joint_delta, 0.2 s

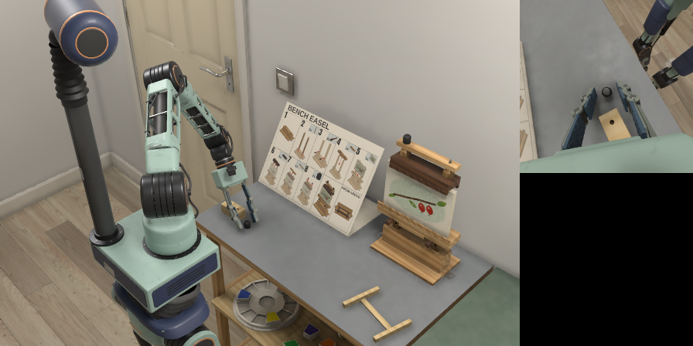R joints -54 63 -21 95 -5 52 -37, 398 148 29, -11 -58 -81, -98 18 1, 46. Torso joints 438. Base. Camera -599 -1084 1350, 53 61 -58, 74 -68 -4

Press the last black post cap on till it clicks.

R501502500503500494500500 B500500500
